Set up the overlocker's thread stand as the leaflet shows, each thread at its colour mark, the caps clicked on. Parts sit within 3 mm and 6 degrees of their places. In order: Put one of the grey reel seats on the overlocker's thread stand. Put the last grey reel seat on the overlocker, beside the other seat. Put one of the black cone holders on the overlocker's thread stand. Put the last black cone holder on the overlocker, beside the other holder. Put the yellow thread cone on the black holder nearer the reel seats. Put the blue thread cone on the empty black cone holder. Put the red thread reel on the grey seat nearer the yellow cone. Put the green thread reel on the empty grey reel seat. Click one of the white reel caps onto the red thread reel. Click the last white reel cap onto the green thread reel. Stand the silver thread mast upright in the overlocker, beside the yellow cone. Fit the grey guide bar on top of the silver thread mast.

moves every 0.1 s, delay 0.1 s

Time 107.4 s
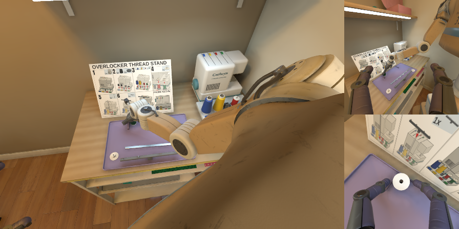C552 R446672374465584541576500565051t500466646i500533647e513603304 L419586265566513574574502433126t500575646i500426647e396586163 E452552

Rt500505500i500495500
hold
Rt500505500i500495500
Rt500505500i500495500
Rt500505500i500495500
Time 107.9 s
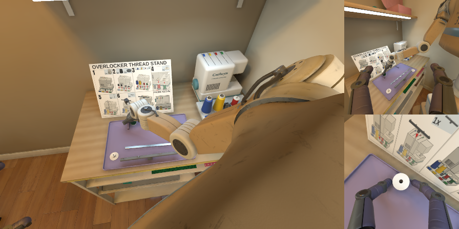C552 R446672374465584541576500565042t500471646i500529647e513603304 L419586265566513574574502433126t500575646i500426647e396586163 E452552

Rt500505500i500495500
Rt500505500i500495500
Rt500505500i500495500
Rt500502499i500496499
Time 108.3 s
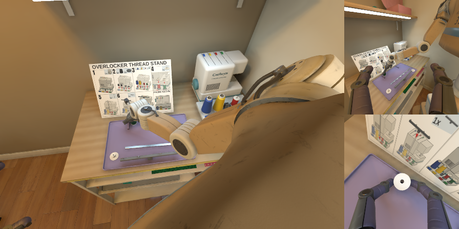C552 R446672374465584541576500565031t500476646i500524647e513603304 L419586265566513574574502433126t500575646i500426647e396586163 E452552

Rt500506497i500489496
Rt500511496i500482494
Rt500513496i500481493
Rt500513496
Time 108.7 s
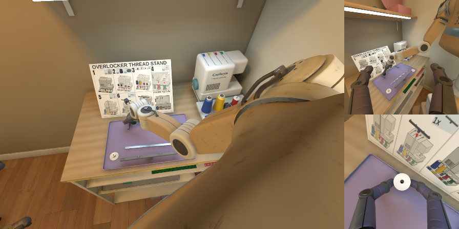C552 R446672374465584541576500565028t500478645i500522646e513603304 L419586265566513574574502433126t500575646i500426647e396586163 E452552

hold
hold
R505489501i500481493
R510480503500501500500
R524478507500503500500e517508498
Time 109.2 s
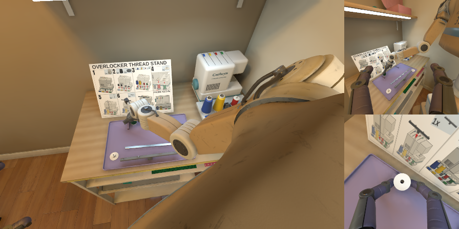C552 R447671374465584542576500565027t500478645i500522646e514603303 L419586265566513574574502433126t500575646i500426647e396586163 E452552

R538479512499504500500
R548480515499505499500
R551480517499506499500
R550482516499506500500
